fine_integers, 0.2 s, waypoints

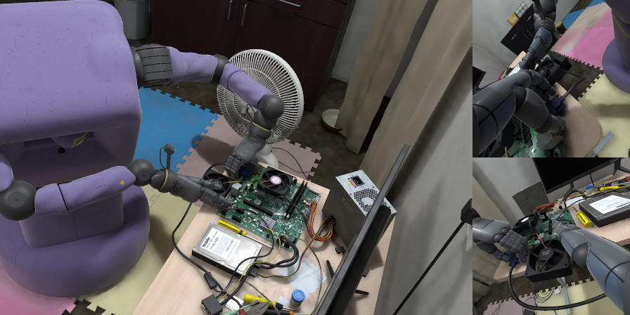R 395 362 19, -42 78 -48, 90 41 -12, 28, tips 52 88 63, 26 132 82, 7 132 82. L 361 468 20, 0 1 -100, -56 83 1, 44, tips 17 -10 105, 26 -70 107, 7 -70 107. Camera 1175 1 984, -62 35 -70, 37 92 13
39461,36170,1871,-12084,-17391,-5733,2778,5151,8832,6306,2632,13169,8219,718,13169,8218,36075,46837,1977,9231,-30016,-134,4439,1699,-1034,10547,2632,-7033,10693,718,-7033,10693

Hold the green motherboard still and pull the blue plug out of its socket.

39762,35991,601,-12376,-16996,-5085,2559,5088,8886,6318,2632,12971,8531,718,12969,8519,36120,46854,1985,9227,-30010,-121,2979,1699,-1934,10547,2632,-6083,10593,718,-6083,10593
